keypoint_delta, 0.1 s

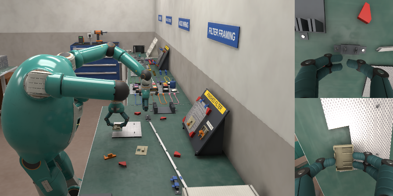R -174 633 1457, 1 100 0, 100 0 -7, 36, tips 0 -27 130, 12 27 131, -12 26 131. L -13 626 1706, -1 100 0, 6 0 -100, 8, tips 0 15 130, 12 -11 131, -12 -10 131. Base. Camera 676, 0 30 95, 100 0 0

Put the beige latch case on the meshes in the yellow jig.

R497500516516500496487500508t500510495i500492497m500492497 L500500500499500504500500495t500497497i500503498m500503498 B500500500
